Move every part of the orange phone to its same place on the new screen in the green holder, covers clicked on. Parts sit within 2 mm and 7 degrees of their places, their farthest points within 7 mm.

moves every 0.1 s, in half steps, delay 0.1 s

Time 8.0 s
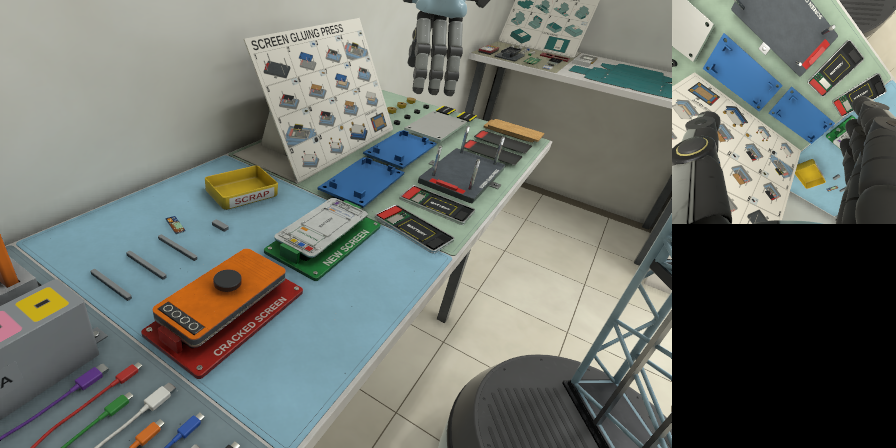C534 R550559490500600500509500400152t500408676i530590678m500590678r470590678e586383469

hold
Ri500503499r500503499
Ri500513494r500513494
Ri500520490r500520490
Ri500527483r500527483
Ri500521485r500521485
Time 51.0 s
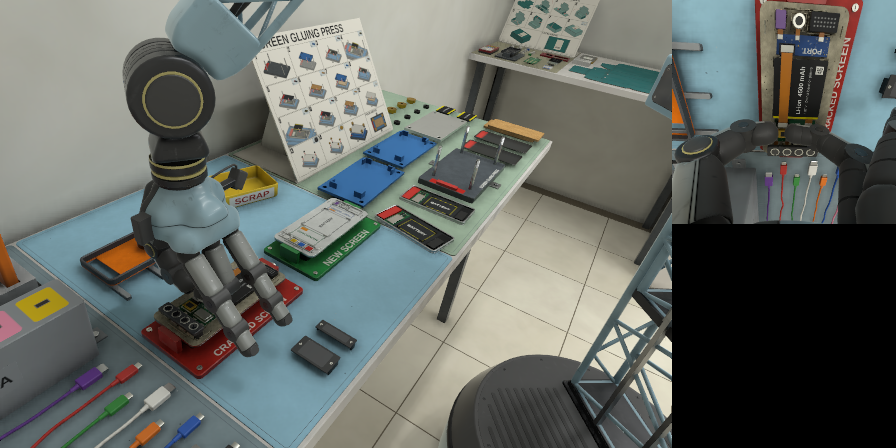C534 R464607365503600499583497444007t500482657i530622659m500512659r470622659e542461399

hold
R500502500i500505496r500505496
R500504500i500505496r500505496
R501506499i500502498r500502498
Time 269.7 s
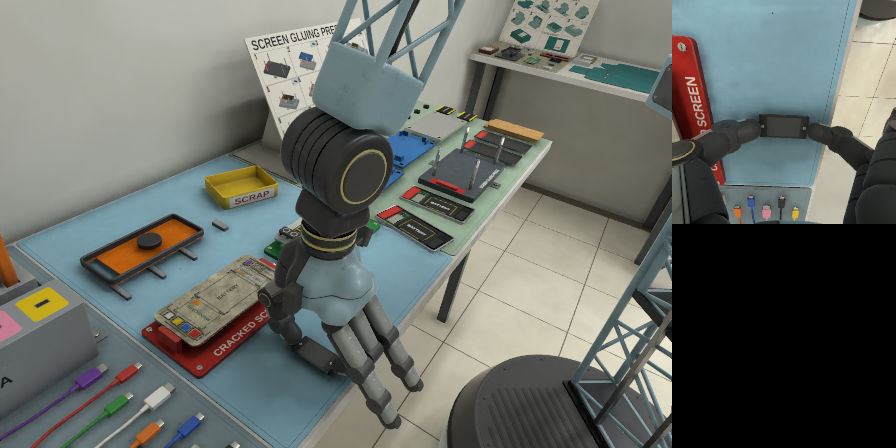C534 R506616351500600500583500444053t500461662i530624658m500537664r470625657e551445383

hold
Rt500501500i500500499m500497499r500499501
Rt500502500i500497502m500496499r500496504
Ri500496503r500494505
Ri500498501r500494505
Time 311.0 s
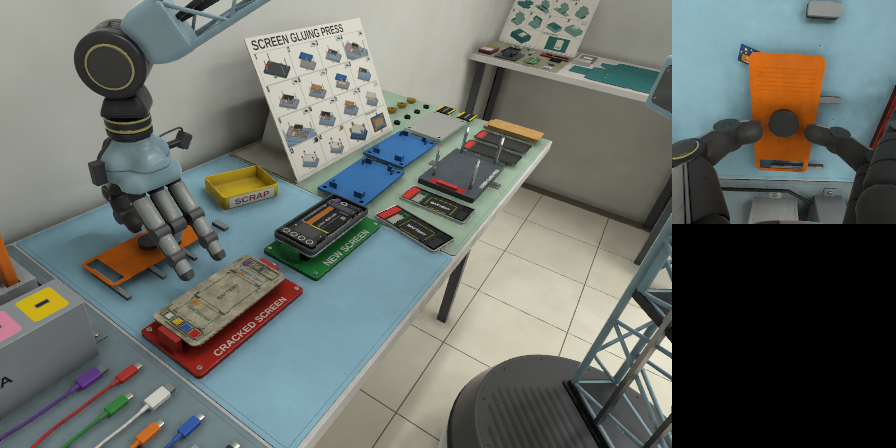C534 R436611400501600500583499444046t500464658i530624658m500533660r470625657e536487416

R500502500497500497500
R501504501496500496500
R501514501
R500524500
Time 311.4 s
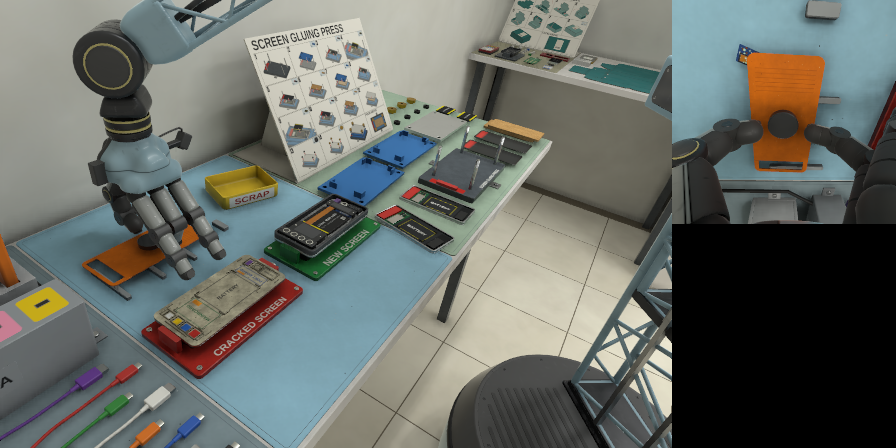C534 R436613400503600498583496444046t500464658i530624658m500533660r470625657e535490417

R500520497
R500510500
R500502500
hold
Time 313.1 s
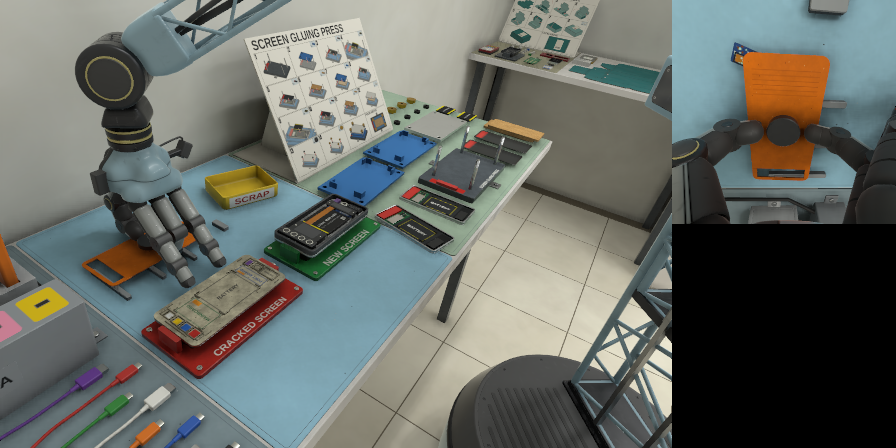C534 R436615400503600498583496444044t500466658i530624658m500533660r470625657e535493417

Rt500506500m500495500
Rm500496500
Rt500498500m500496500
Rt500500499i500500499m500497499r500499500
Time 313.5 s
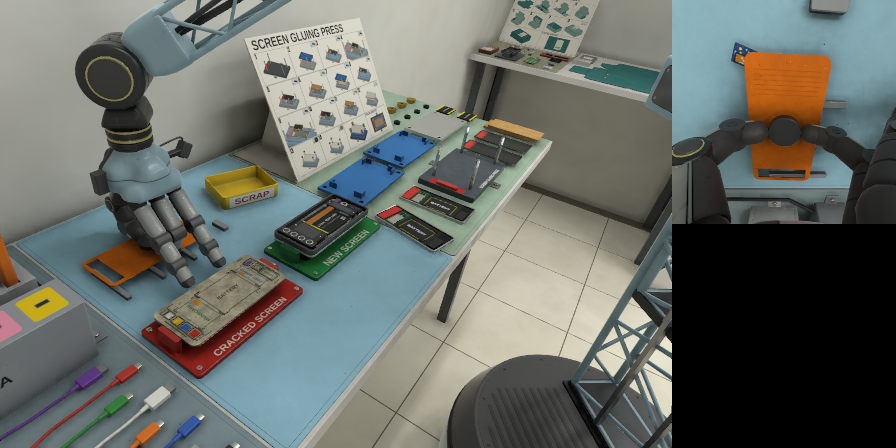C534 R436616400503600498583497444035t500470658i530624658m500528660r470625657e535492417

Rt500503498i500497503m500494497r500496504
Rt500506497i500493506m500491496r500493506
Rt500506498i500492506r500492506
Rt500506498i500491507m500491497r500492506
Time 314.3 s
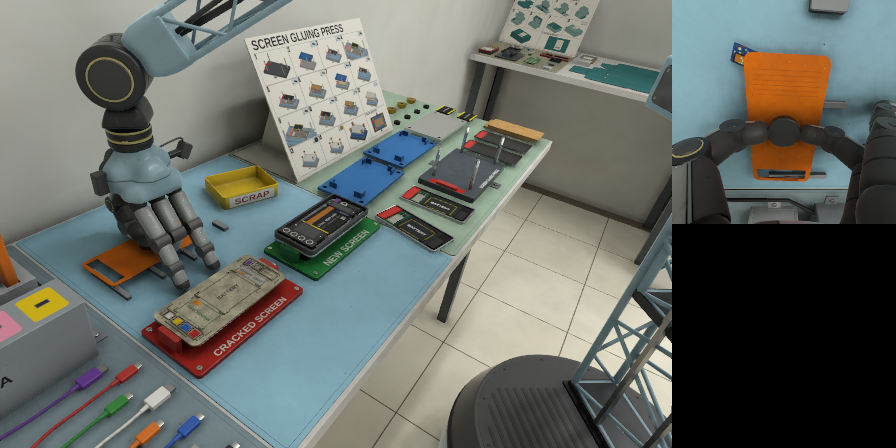C534 R436616400503600498583496444033t500471657i530608670m500527659r470608670e535493417

R500494500i500498501r500492505
R500486500i500494503r500492504
R501474501t500506498i500493504r500495502
R509456503i500494503r500497501
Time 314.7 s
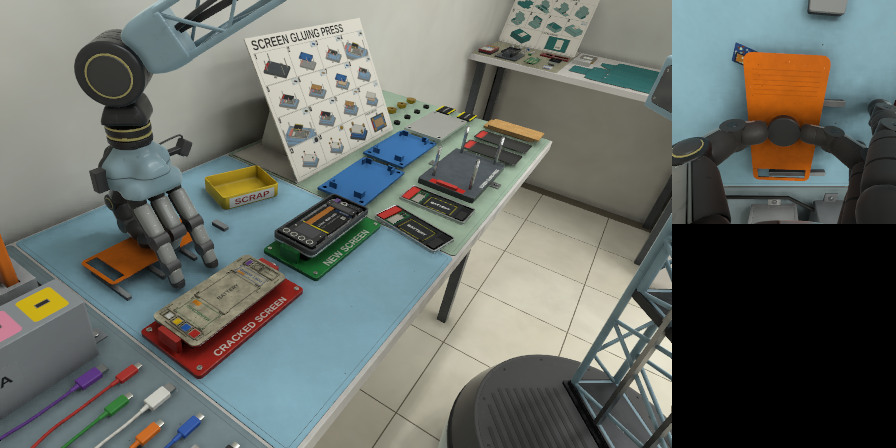C534 R436612400503600498583496444033t500471657i530602673m500527659r470598675e535490417

R517440505i500495502r500496501
R536440512
R557450516i500496502r500498501
R580466521
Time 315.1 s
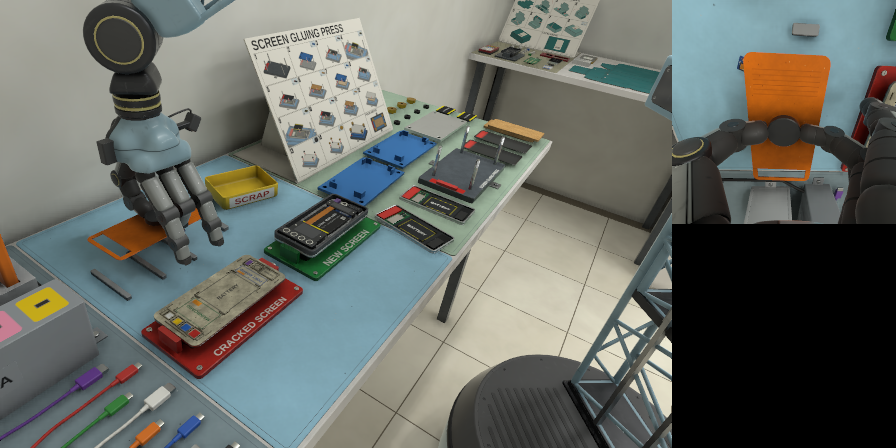C534 R443602402502600498583497444033t500471657i530597675m500527659r470595676e539473421

R594476527501500499500
R601488531
R601494531
R602498530500500500500e537426519
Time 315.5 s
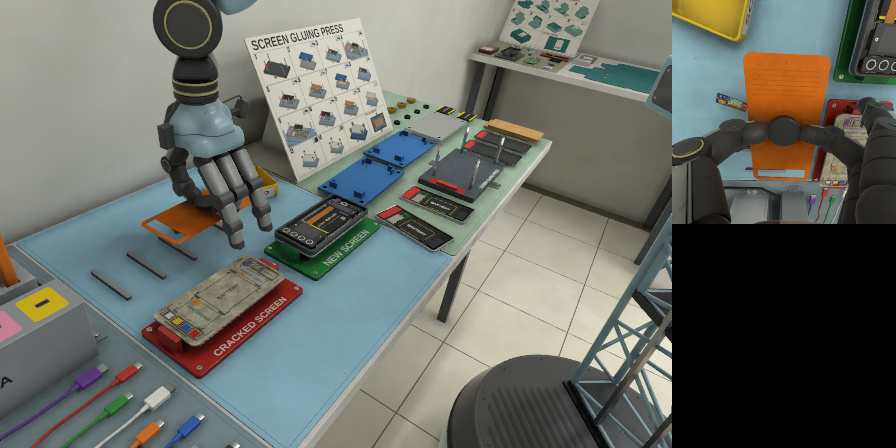C534 R464599408502600499583498444033t500471657i530595676m500527659r470595676e547454428

R602498530
R602498527
R602500530501502499500
R601500531
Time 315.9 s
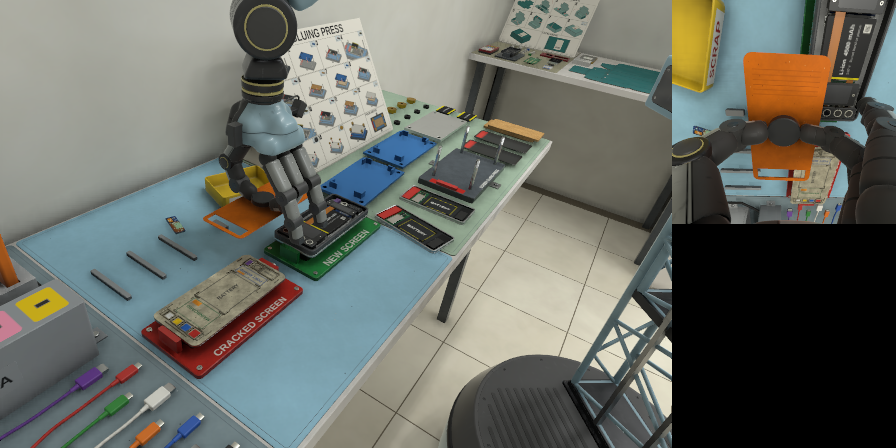C534 R485599414501600499583499444033t500471657i530595676m500527659r470595676e555440431

R599500527
R587504526
R568510522500500500500
R544522512
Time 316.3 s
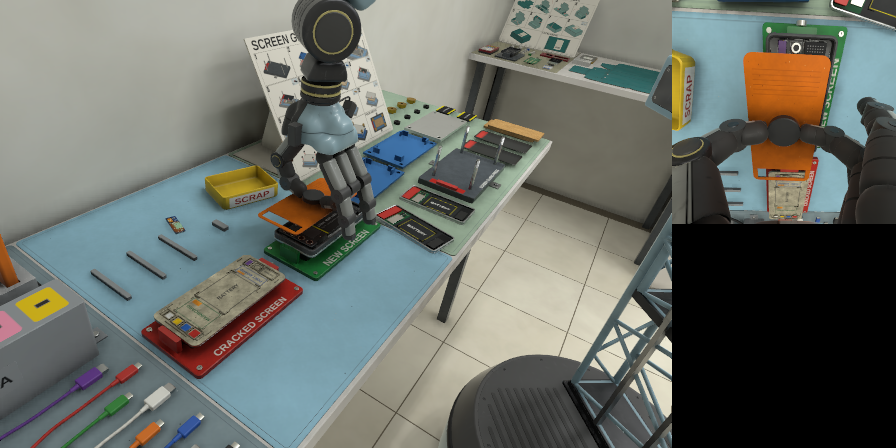C534 R503600419500600500582500443033t500471657i530595676m500527659r470595676e561432433

R526530505
R511530503
R503524503
R500514500
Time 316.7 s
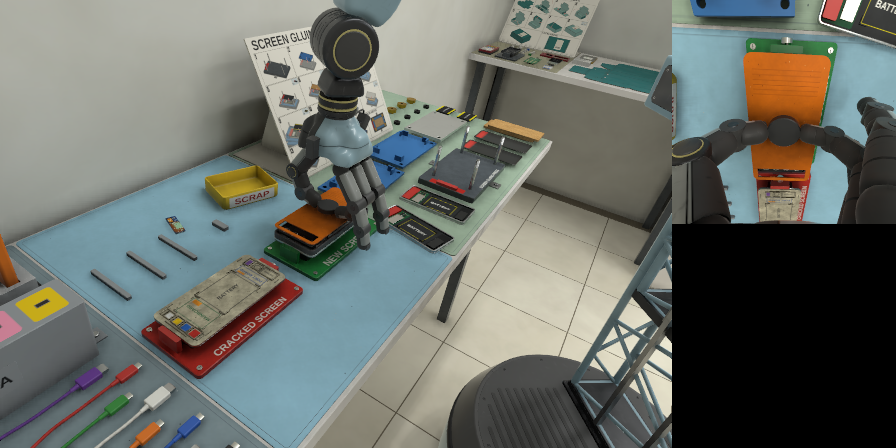C534 R507606420500600500583499444033t500471657i530595676m500527659r470595676e559435433

hold
hold
hold
R500500500
R500502500
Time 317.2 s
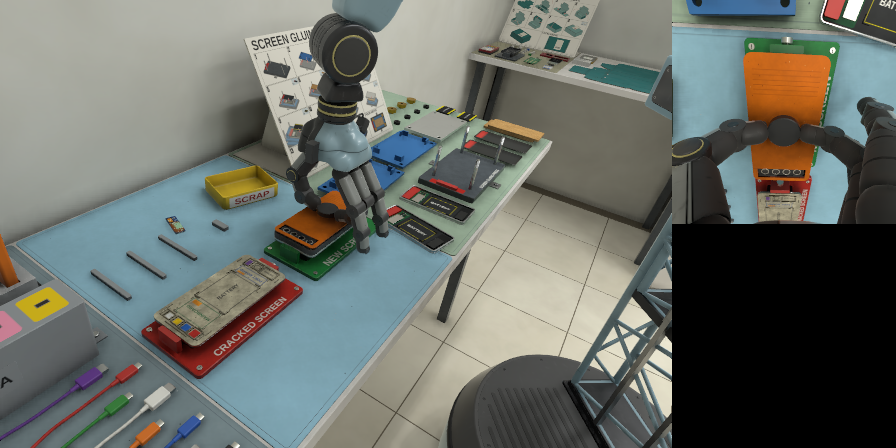C534 R507607420501600500583499444033t500471657i530595676m500527659r470595676e558435433

R500504500
hold
hold
hold
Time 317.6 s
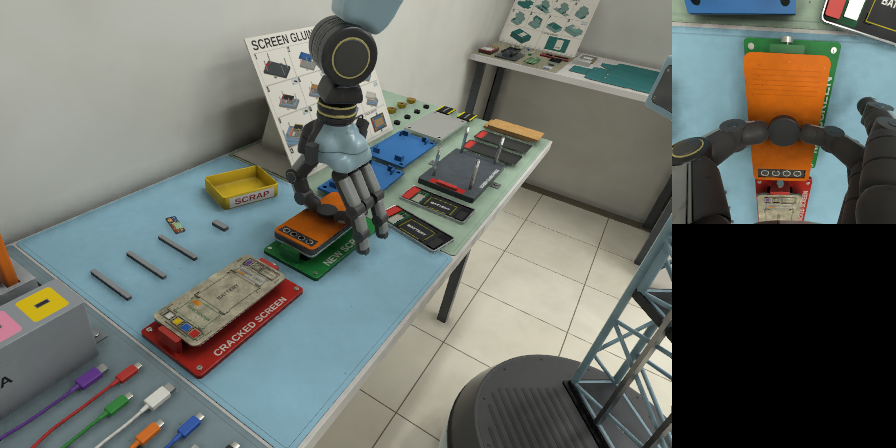C534 R506607420501600500583499444033t500471657i530595676m500527659r470595676e558436433

Rt500503499m500495498
Rt500500499m500499500
Rt500499500m500501500
Rt500499500
Rt500499500m500501500
Rt500499500
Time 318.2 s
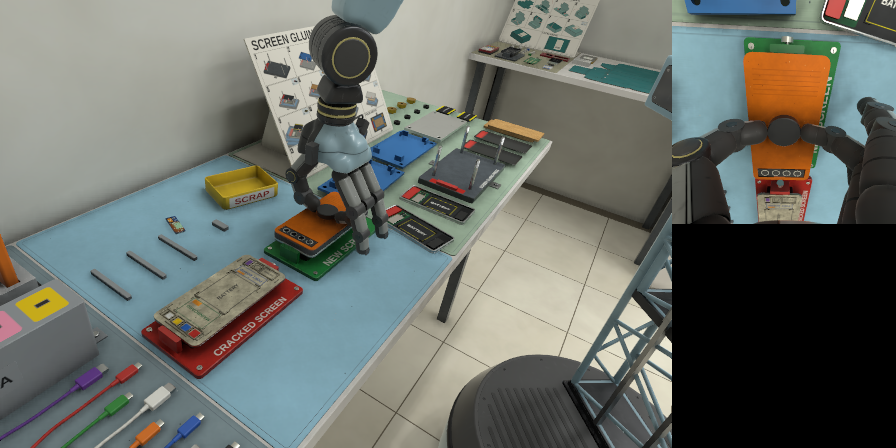C534 R506607420501600500583499444036t500469657i530595676m500529660r470595676e558436433

Rt500498500m500502500
Rt500498500m500502499
Rm500501499
Ri500514492m500501500r500514492
Ri500522487r500520489
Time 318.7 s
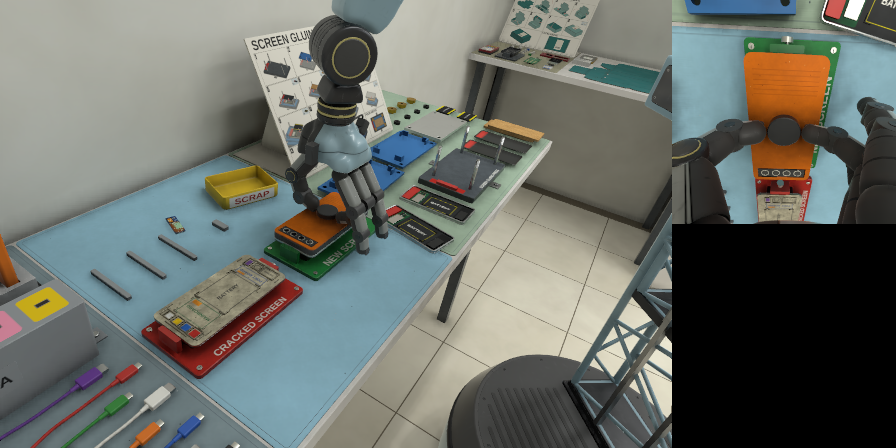C534 R506607420501600500583499444040t500467657i530596676m500530659r470595676e558436433

Ri500522486r500520488
Ri500515489r500516489
Ri500509493r500511492
Rr500507494
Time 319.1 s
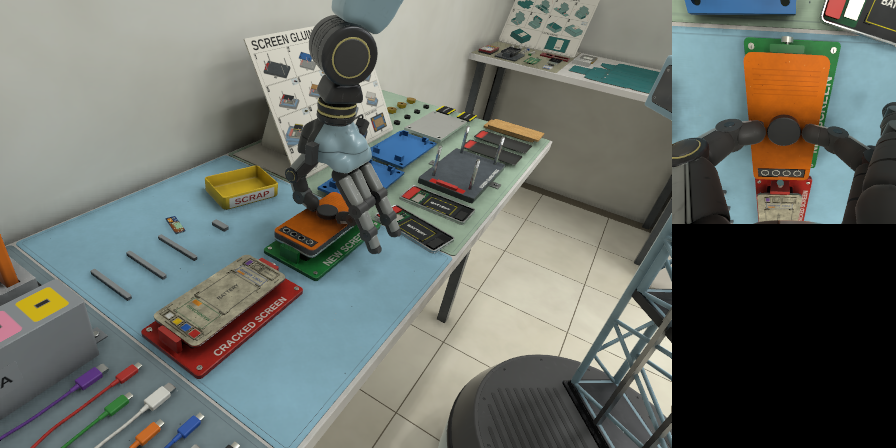C534 R506607420501600500583499444040t500467657i530620661m500531660r470619662e558436433

R499500499i500503497
R496498493r500503497
R497500492501498501500
R500506494
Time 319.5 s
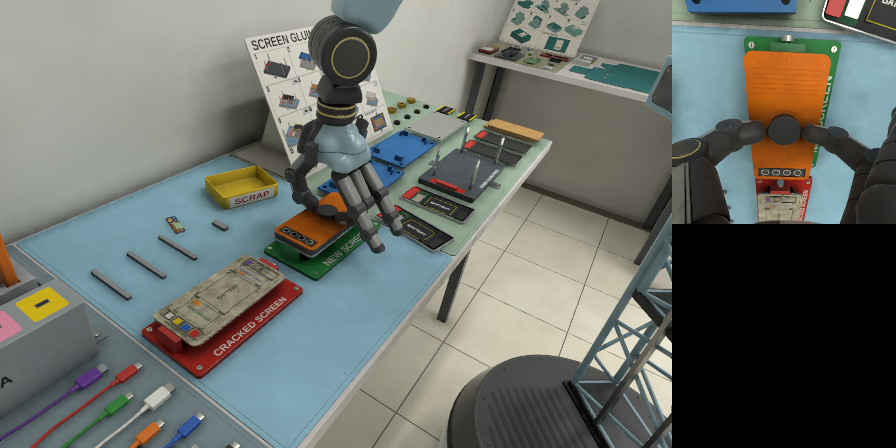C534 R506607419500600500583500444041t500467657i530624657m500531660r470622660e558436432

R501512499
R499516501
R499522501t500500501m500500502
R500526500
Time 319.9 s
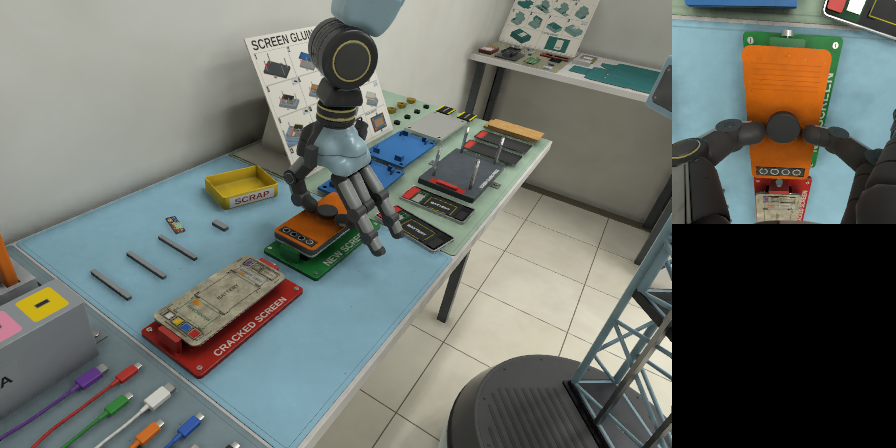C534 R506608419500600500583500444040t500468656i530624657m500531658r470622659e557436431

R500528500t500501502i500499501m500499502r500502498
R501530499t500504500i500495504m500494500r500499501
Rt500507500i500493506m500490499r500495504
Rt500507500i500492506m500489499r500492506
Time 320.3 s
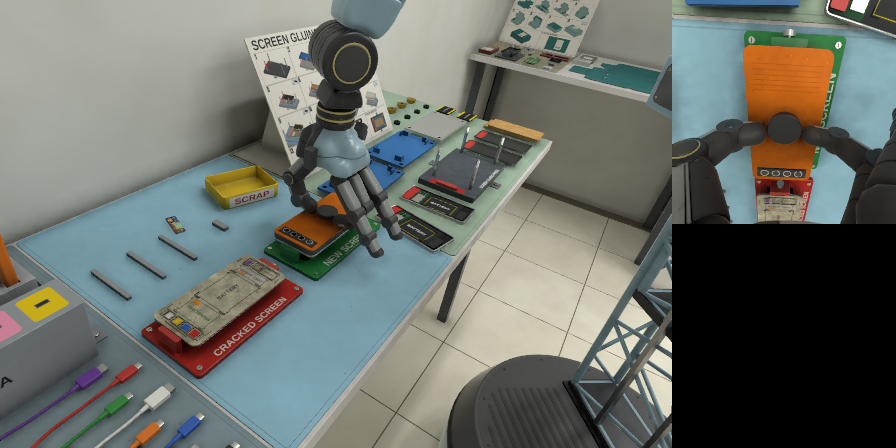C534 R505609419499600501583501444036t500469654i530622659m500529656r470621661e557437431

R504524499i500492506m500492500r500491507
R503516500t500503502i500492506m500494501r500492506
R503506500t500502502i500492505m500497502r500492505
R503494500t500500503i500492505m500499503
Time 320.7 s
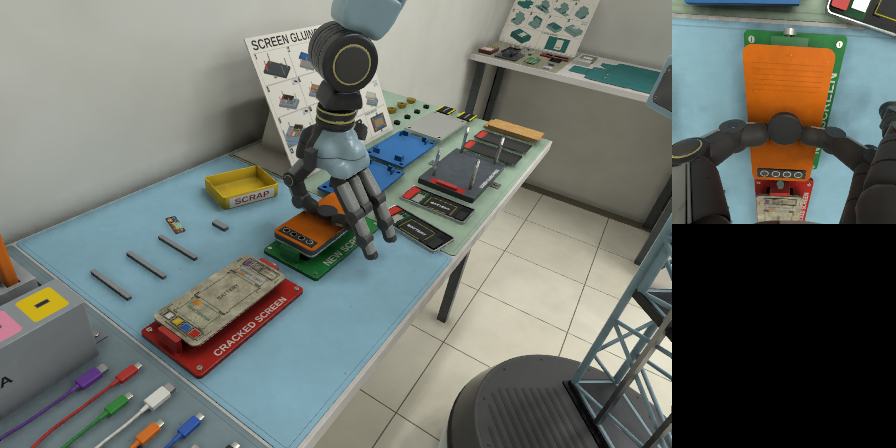C534 R505609419499600501583501444032t500472654i530612667m500527656r470611668e557437431

R503480500i500492505m500500502r500496502
R503468500t500500501i500493504m500501501r500496502e516476498
R500468500t500503500i500498501m500499500r500498501
R500482500t500498501i500516489m500502502r500516489
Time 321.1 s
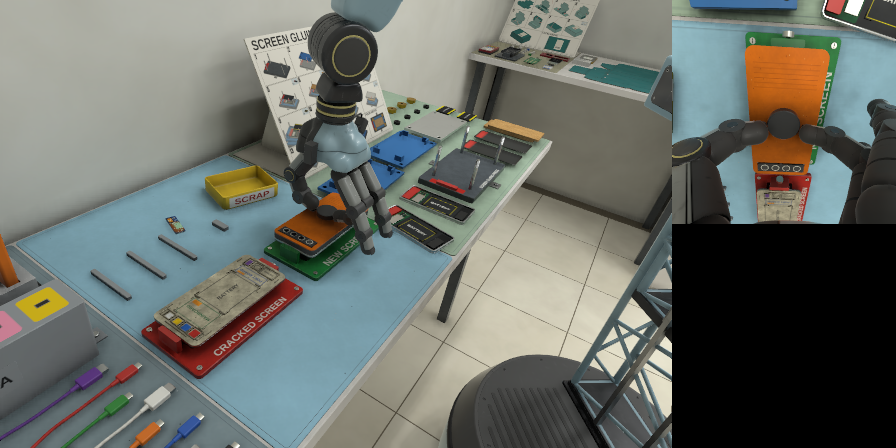C534 R506604419500600500583500444033t500471657i530603672m500527659r470604672e560433431

Rt500496501m500504502r500518488
Ri500515490r500515489
Ri500509493m500502500r500507493
R500494500t500498500i500506495m500502500
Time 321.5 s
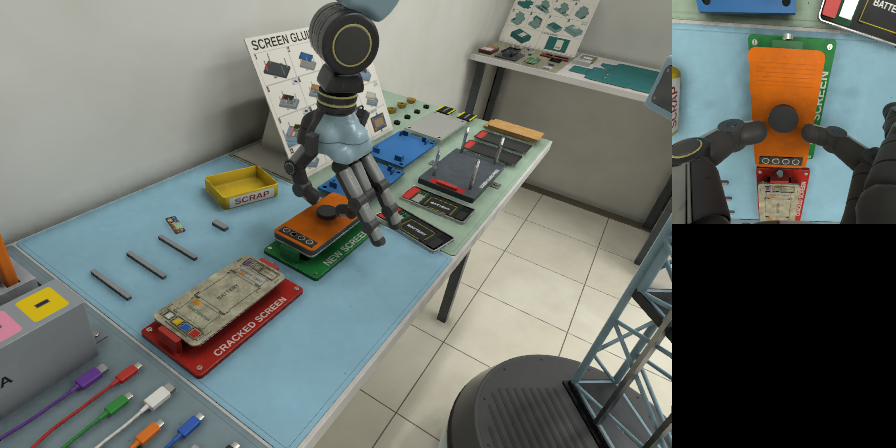C534 R506603419500600500583500444039t500468658i530621660m500530660r470621660e560432431

R500484500t500495501i500503497m500505501r500504497
R500464500t500492507m500508506
R500442500t500489512m500510511r500504496
R500424500t500492510
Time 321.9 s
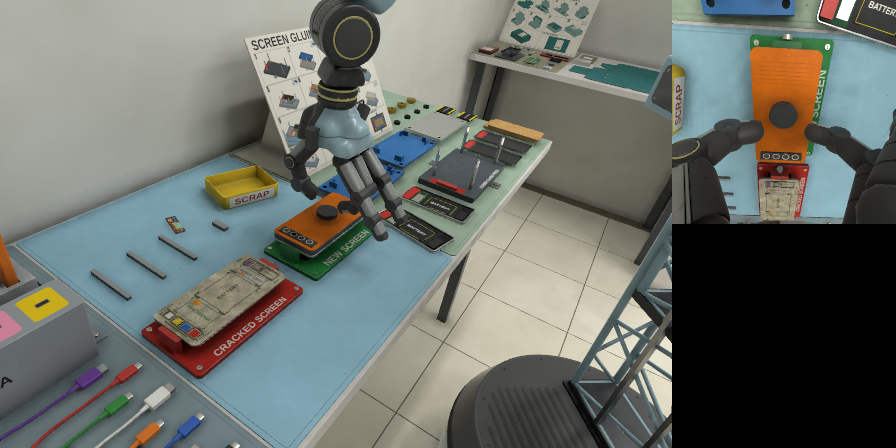C534 R506597419500600500583500444052t500462662i530624657m500537664r470624658e564427432

R500418500m500503505
R500428500
R500446500t500499501m500500501
R499468499t500500499
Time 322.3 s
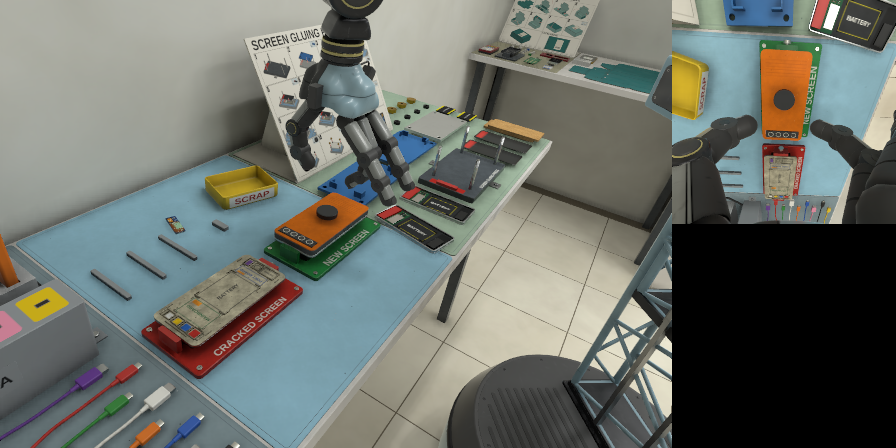C534 R506582419500600500583501444064t500455671i530625657m500542672r470625656e573418433

R500488500
Rt500501499
hold
hold
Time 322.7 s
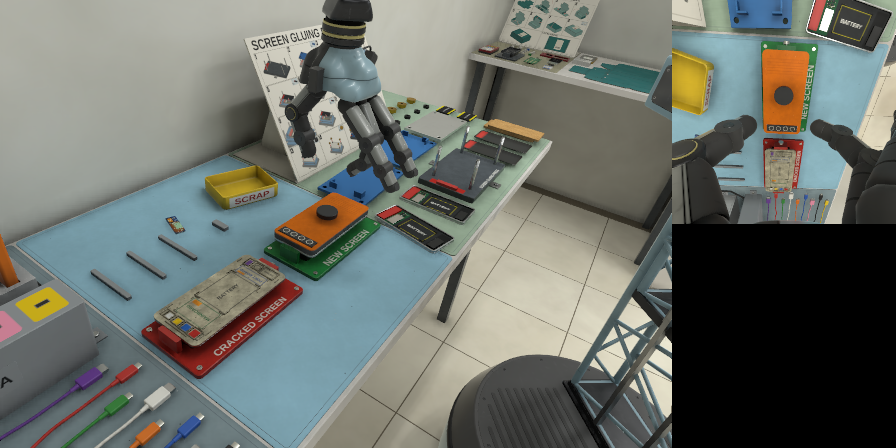C534 R506579419500600500583500444064t500455670i530625657m500543672r470625656e573417433

hold
hold
hold
hold
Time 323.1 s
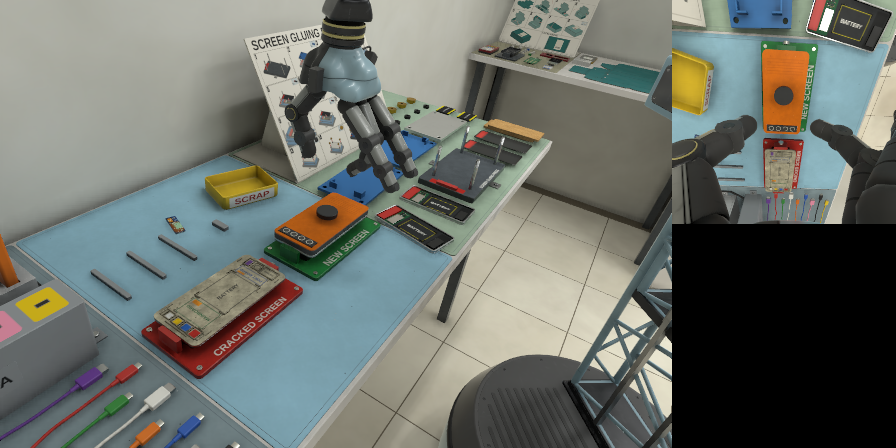C534 R506579419500600500583500444064t500455670i530625657m500543672r470625656e573417433

hold
hold
hold
hold
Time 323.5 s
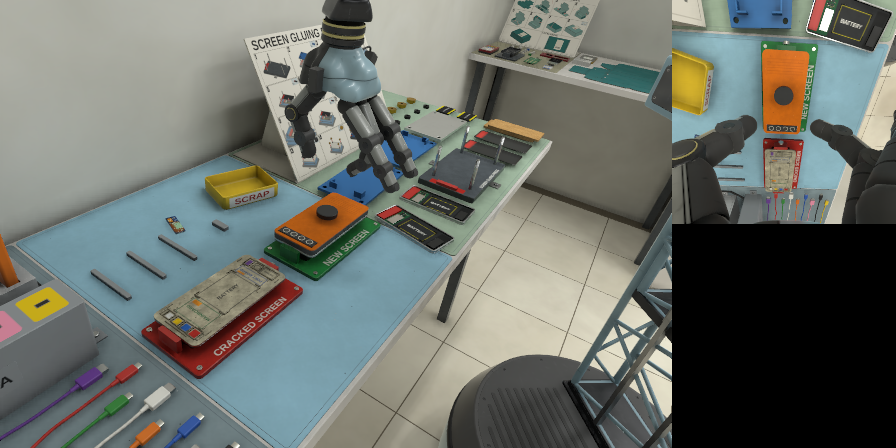C534 R506579419500600500583500444064t500455670i530625657m500543672r470625656e573417433

done
